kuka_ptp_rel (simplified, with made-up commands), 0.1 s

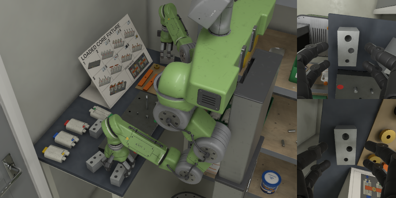R joints 44 24 27 53 133 131 -18, 462 -562 61, 0 1 -100, -28 96 1, 61, tips 18 -39 146, 18 38 147, -18 38 147, -18 -38 147. L joints 4 -49 57 104 58 -145 -121, 311 213 63, 0 0 -100, 100 9 0, 60, tips 18 38 147, 18 -38 147, -18 -38 147, -18 38 147. Torso joints 786. Base. Camera -235 961 1355, 34 -63 -70, -89 -46 -2

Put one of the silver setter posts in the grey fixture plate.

R: GRIP(61.7)
L: PTP_REL {A1 0.16, A2 0.79, A3 -1.43, A4 0.13, A5 -0.83, A6 1.06, A7 -0.99}
L: GRIP(58.9)
L: SET_thumb({thumb_x 0.0, thumb_y -2.1, thumb_z 0.0})
L: SET_index({index_x 0.0, index_y 2.7, index_z 0.0})
L: SET_middle({middle_x 0.0, middle_y 2.7, middle_z 0.0})
L: SET_ring({ring_x 0.0, ring_y -2.7, ring_z 0.0})
